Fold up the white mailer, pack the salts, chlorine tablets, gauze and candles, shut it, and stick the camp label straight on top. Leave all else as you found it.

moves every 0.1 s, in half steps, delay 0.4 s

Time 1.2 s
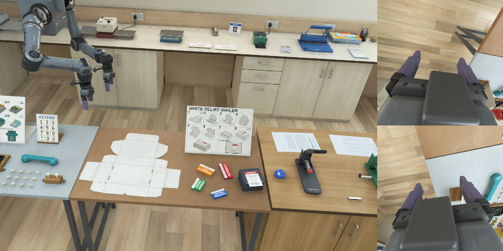C537 R351807706500600500496500400094e299710662 L369817780500600500496500400094e305763844

hold
R500494500 L500494500
R500480500e500482500 L500480500e500482500
R500464500e500464500 L500464500e500464500
R501456499e500456500 L501456499e500456500
R500456500e500458500 L500456500e500458500
R500462500e500460500 L500462500e500460500
R500478500e501472501 L500478500e500468500
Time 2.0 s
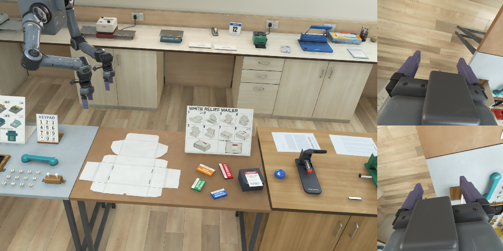C537 R350804706500600500496500400094e299708662 L369813780500600500496500400094e305762844

hold
R499500501
hold
hold
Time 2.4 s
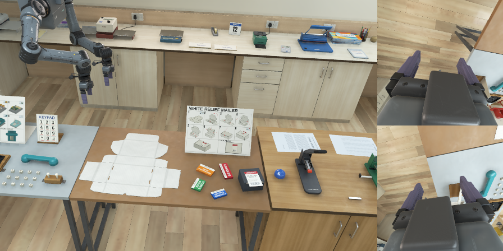C537 R351795706500600500496500400094e299699662 L369804780500600500496500400094e305752844

hold
B501500499
B505498497
B511496494
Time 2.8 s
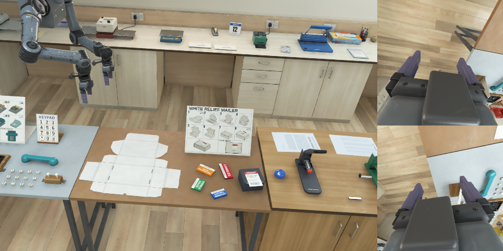C537 R351795706500600500496500400094e299697662 L369804780500600500496500400094e305751844

B517494490
L501498499 B522493487
B528491484
B533488480
B538486477
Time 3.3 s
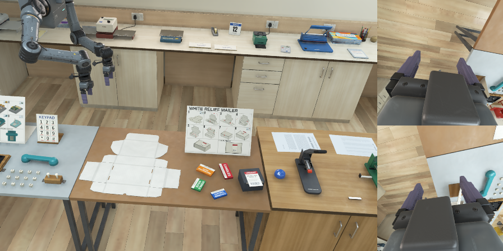C537 R352795704500600500495500400094e300697661 L371804778500600500495500400094e308751843

B543485475
B547483472
B551482469
B554480467
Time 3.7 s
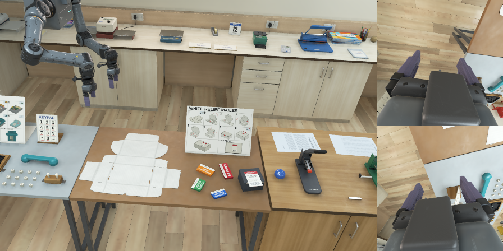C537 R359795696500600500490500401094e305697655 L382804769500600500490500400094e322751837

B557479466
B560478464
B563477463
B564476462
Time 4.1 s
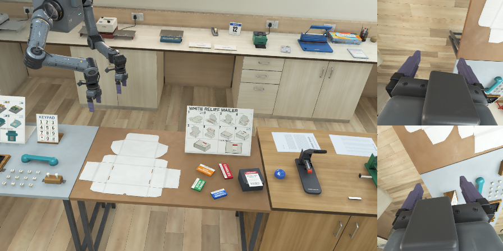C537 R369795680500600500481500402094e312697644 L399804751500600500481500402094e345751824

B565476461
B566475460
B567475460
B567475460
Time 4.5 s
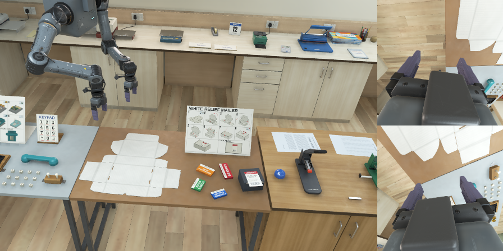C537 R381795659500600500470500405094e321697629 L418804726500600500471500404094e373751804

B565476460
B564476461
B563477463
B561478464
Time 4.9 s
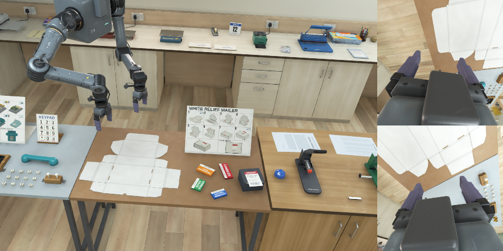C537 R392795633500600500459500409094e328697611 L437804695500600500459500409094e401751778

B558479465
B555480467
B551481469
B547483472
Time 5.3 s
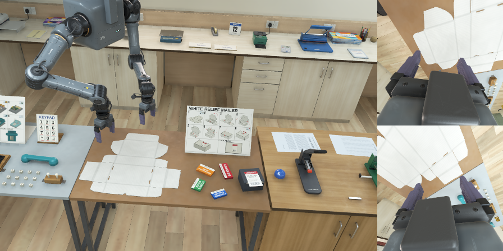C537 R398795611500600500449500414094e332697594 L449804667500600500449500414094e426751751

B543485474
B539486477
B533488480
B528490483
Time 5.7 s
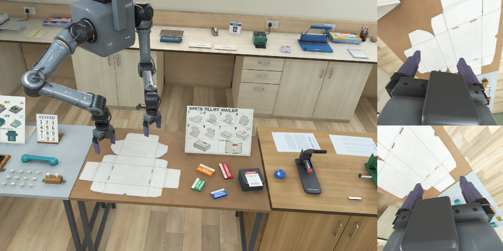C537 R402795585500600500439500421094e335697578 L460804635500600500440500420094e444751724

B523493486
B517495490
B511496493
B506498497
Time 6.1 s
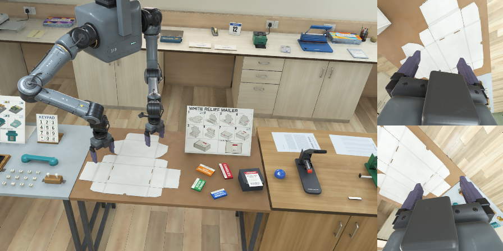C537 R403794569500600500434500425094e335697567 L464804614500600500434500425094e455751705

hold
hold
hold
hold
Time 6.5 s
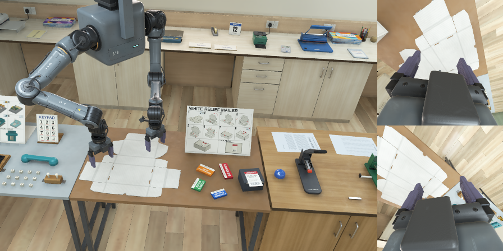C537 R403794562500600500431500427094e335697562 L466804605500600500431500427094e459751696

hold
hold
R500500500500500500460 L478534511492536500466
R500500500500500500460 L455568520482574501500
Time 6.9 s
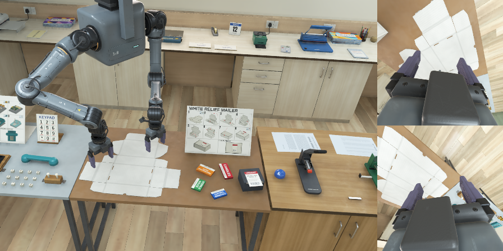C537 R403795562500600500431500427094e336697562 L466804605500600500431500427094e460751696

R498502504500500500460 L445582528480586501500
R500500500500500500460 L447580526480586501500
R500498498500500500464 L445578526478586501500
L443578528478586501500
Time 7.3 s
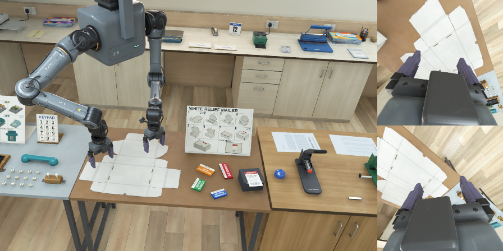C537 R403794561500600500431500427094e336697562 L462809606500600496419497442094e459751698

L443580530480586501500
L445578528480586501500
L445578528480588501500
L449572528480582503500
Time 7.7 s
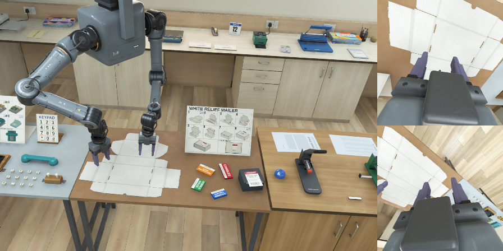C537 R403794561500600500431500427052e335697562 L450827612492598482400493505060e460754708

L469544519488550502500
hold
hold
hold
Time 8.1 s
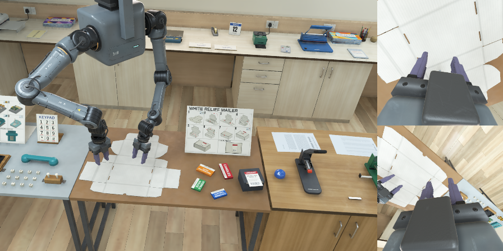C537 R403794561500600500431500427040e335697562 L438844619478595478425498566060e469753708

hold
R506502498500498500500
R516502497498496496500
R530504493496490492500
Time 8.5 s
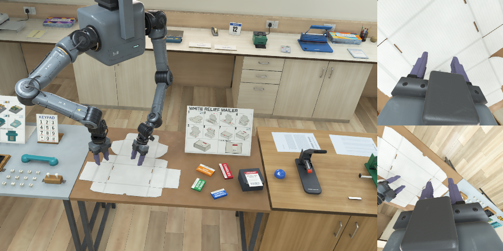C537 R403794561500600500431500427040e335697562 L435848620474594478435500576060e471752706

R544504489496486490500e512524504
R560504488494482488500e516534507
R571506486490478486500e520536507
R581504481489476482500e522542511
R587504479487474482500e522548515
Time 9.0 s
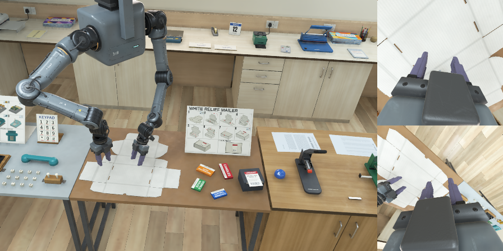C537 R407795561503600499434501425040e337698562 L435848620474594478435500576060e471752706

R589502477485474481500e525552519
R589502473483476481500e525556525
R581504469481478483500e525560533
R571506466480480487500e523562539
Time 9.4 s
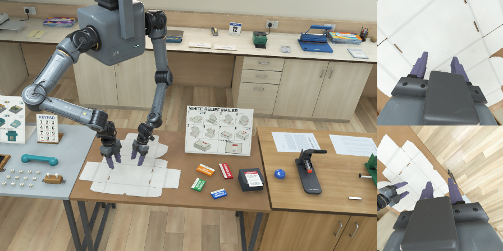C537 R422796557515599494448503415040e341707563 L435848620474594478435500576060e471752706

R557510466480482491500e522564547 L500502500
R539518463480486495500e520564555
R519528465482490499500e518562561
R499540466486492506500e516558565
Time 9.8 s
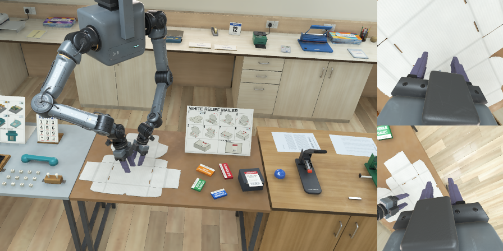C537 R439797552528595487463499407040e347719569 L435848620474594478435500576060e471752706

R479552473490494510500e516554569
R461560483494496514500e514550571
R444570496499496520500e512544572
R432578508503496522500e512538572
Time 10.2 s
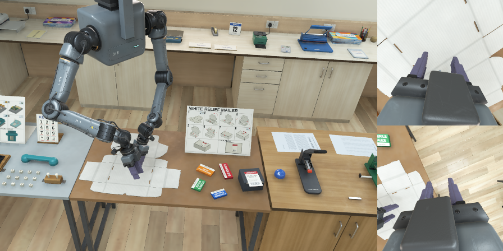C537 R450800544535591478475487404040e352733580 L435848620474594478435500576060e471752706

R423580521507498522500e508532572
R417580533511498520500e506526568
R418574543515496521500e504520562
R422568547515496519500e504516556
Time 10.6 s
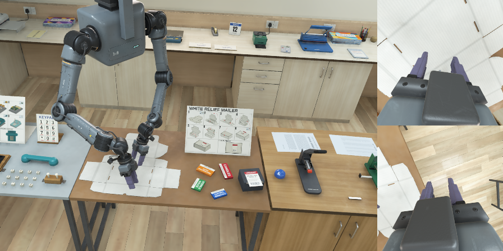C537 R443814539526593475482480404040e356745596 L435848620474594478435500576060e471752706

R430558550515496517500e502512550
R440550550514496512500e503508542
R453538540512496510500e501506532
R465526531510498508500e501504522
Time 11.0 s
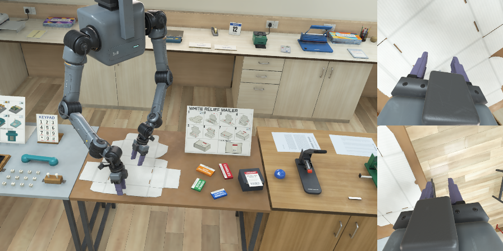C537 R425832546511598485488486402040e358751611 L435848620474594478435500576060e471752706

R481514517506500504500e502502514
R492506508
hold
hold
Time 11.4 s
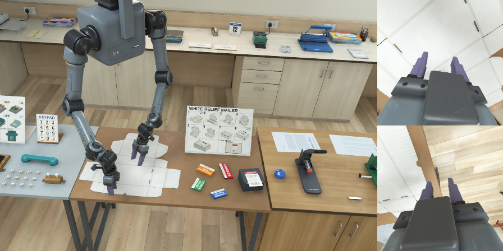C537 R412843557502600496492496400040e358753620 L435848620474594478435500576060e471752706

hold
E514509
E541526
E574548
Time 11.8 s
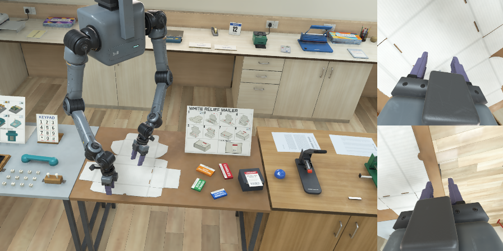C537 R409845559500600498492498400040e358753622 L435848620474594478435500576060e471752706

E603567
E619577
E619577
E601565
E569545
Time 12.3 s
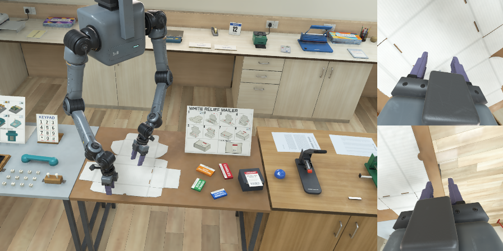C537 R409845559500600498492498400040e358753622 L435848620474594478435500576060e471752706

hold
hold
hold
hold
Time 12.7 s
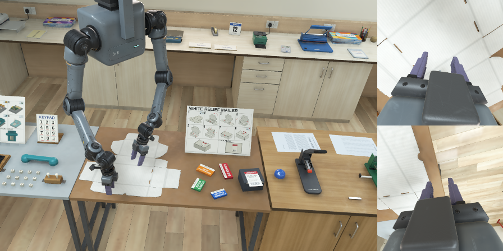C537 R409845559500600498492498400040e358753622 L435848620474594478435500576060e471752706

hold
hold
R500504500 L500504500
R500526500 L499532499499502501500
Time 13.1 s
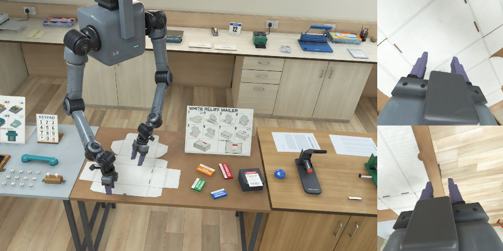C537 R409845559500600498492498400040e358753622 L435848620474594478435500576060e471752706

R499550499 L496560498
R496560498 L497556497
R497556500 L499540499
R499534501 L501526501
L501516501
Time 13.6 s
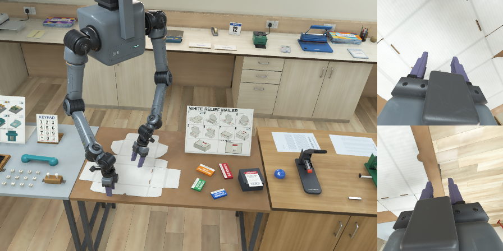C537 R409847559500600498492498400040e359753621 L435851620474594478436500576060e470752704

L499510499
L500514500
hold
hold
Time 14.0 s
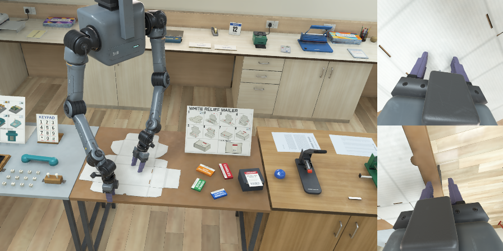C537 R409859559500600498492498400040e362752616 L435861620474594478436500577060e467751697

hold
hold
hold
R500498497
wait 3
R501514499
R503526503
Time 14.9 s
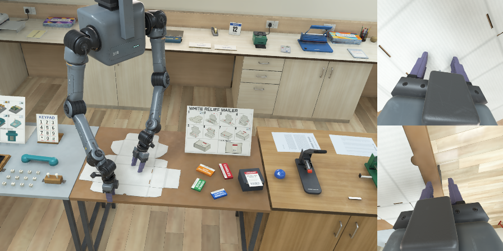C537 R409859559500600498492498400040e361752616 L435861620474594478436500577060e466750696

R503522506
R501512507
R502504514
R501502521
R501498518503500500500
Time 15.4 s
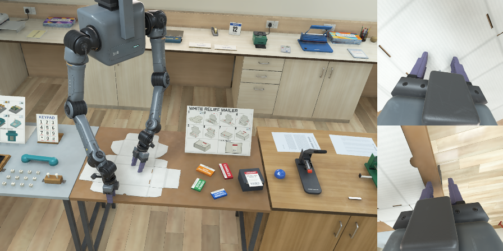C537 R409862560500600498492498400040e363752614 L435861620474594478436500577060e466750696

R500494508507500499500
R500488511523500498500
R500482514540500498500
R501478521547500497500
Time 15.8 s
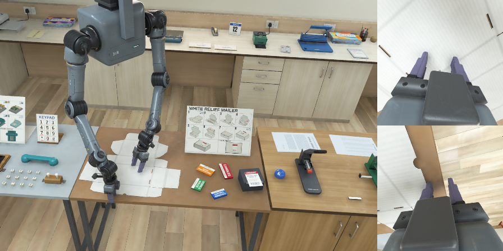C537 R410863562500600498492498400039e363753616 L435861620474594478436500577060e466750696

R502476528547500497500
R505474537541498497500
R504470543531498495500
R504470551511500497500
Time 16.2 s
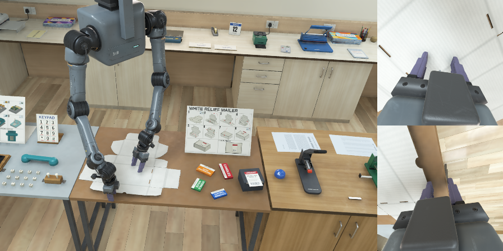C537 R409860563501599513491513401038e368752612 L435861620474594478436500577060e466750696

R504472557493500501500
R504478565482500504500
R505486572474500502500
R506500577474500502500
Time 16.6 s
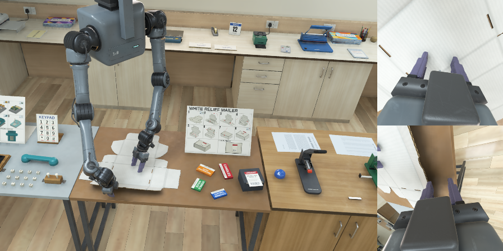C537 R410854568504592540492540409038e376750604 L435861620474594478436500577059e466750696

R506514577479500501500
R505528567482500501500
R503530550483498502500
R501524530487498501500
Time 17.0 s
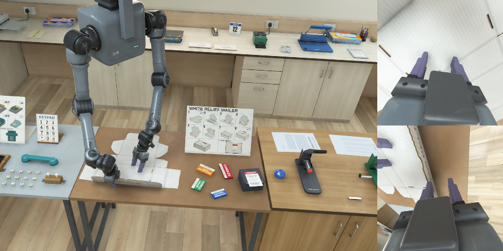C537 R411846578502596527491527404039e369754625 L435861620474594478436500577059e466750696

R498518518493500501500
R497510511
R497502508497500500500
R498494518
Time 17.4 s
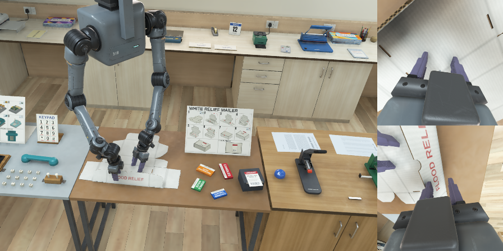C537 R412850591501599514491514401039e355753635 L435861620474594478436500577059e466750696

R500486535497498500500
R501488551496498501500
R503496552
R502500528
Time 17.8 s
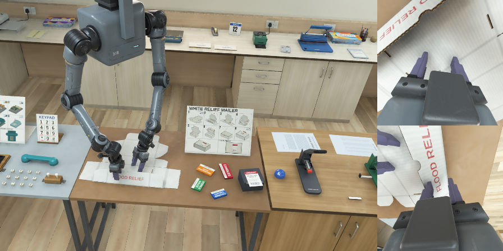C537 R413852594501599510491510401039e352752635 L435861620474594478436500577059e466750696

R501502504500500500500
R498514472496500501500
R495528442493500501500 L501508499
R491524429492500500500 L511478497
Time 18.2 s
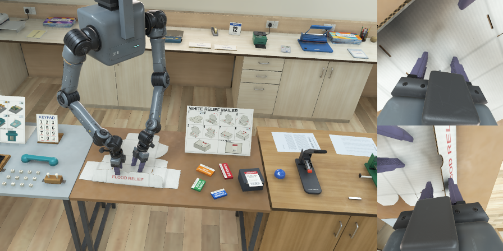C537 R413850602501600507491507401040e346750638 L435861620474594478436500577059e466750696

R493514438492500500500 L524442496
R500504465 L528420498
L527422499
L516452502
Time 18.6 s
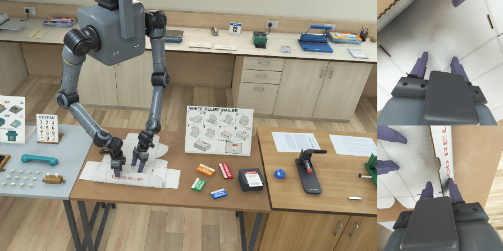C537 R412853597500600504491504400040e347751634 L435861620474594478436500577059e466750696

L504486502
hold
R500502500
R500502500500500500460 L503498500500500500515
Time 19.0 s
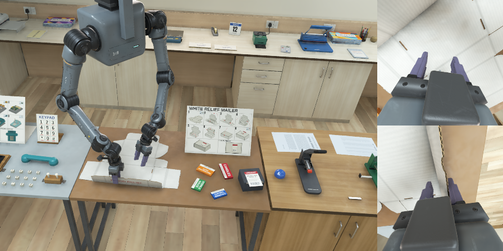C537 R412854588500600500491500400040e348751629 L441846619474594478436500577060e474752706

R498502504 L508484500
R496500507500502500500 L513470499
L514464500
L513464499
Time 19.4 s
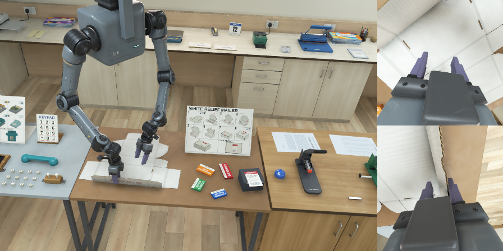C537 R412854588500600500491500400040e348751629 L441844619474594478436500577060e474752707

L514464498
L514466498
L510480499
L504496504
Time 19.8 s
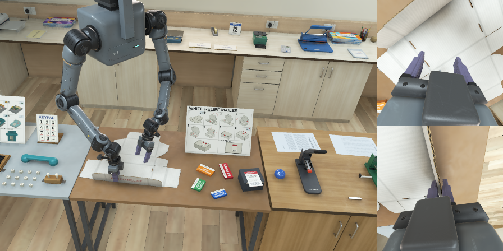C537 R411854589500600500491500400008e348751630 L443839619474594478436500577075e476752709

R499502499499490501500 L509502521503498497500
R500502500499482501500 L519502543506496495500
R501502504500474500500 L521502552506494495500
R504502507500470500500 L523504553506494495500
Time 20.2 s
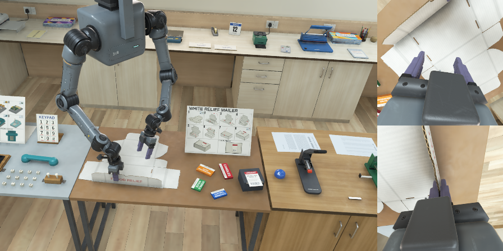C537 R411854589500600501490501400007e348751630 L446832619474594478436500577075e477752710

R508502512499466499500e495498486 L524504552507494493500
R514502517499464499500 L524502552507494493500
R521502525500462500500 L523502553506494495500
R527502532500460500500 L523504550506492495500
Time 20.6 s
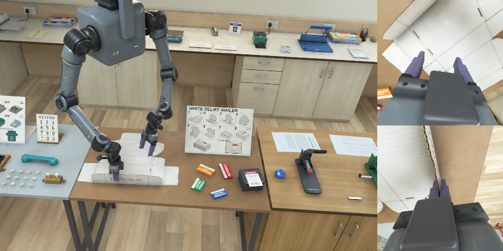C537 R411854590500600501502501400007e347751628 L450832627477595480433500575075e478752717

R534502539500460500500 L524504552507494493500
R535502546500460500500 L523502553507494493500
R541500552500460500500 L524502552507494493500
R542500556501462499500 L524502552507494493500
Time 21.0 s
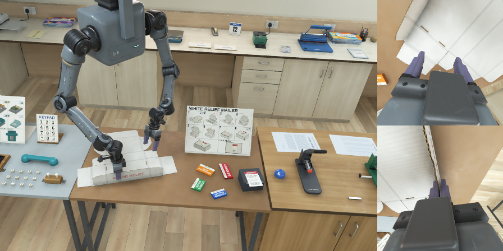C537 R414854593500600500529500404007e347750624 L455833638483597484430500571075e480752727

R542500554500468497500 L524502552506494495500
R542500554500470497500 L521504552507494496500
R538500552501474499500 L523502553507494493500
R531500542501480499500 L521502549506494495500
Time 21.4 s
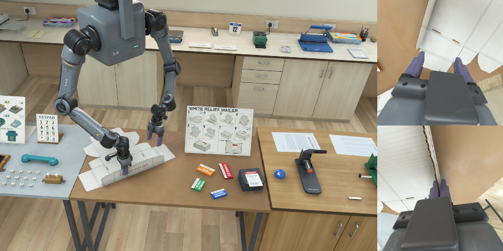C537 R422854603499600500557500418007e350751620 L460833650489599488426500568075e482750735

R518500525 L513502529503496497500
R505500506501498499500
hold
hold
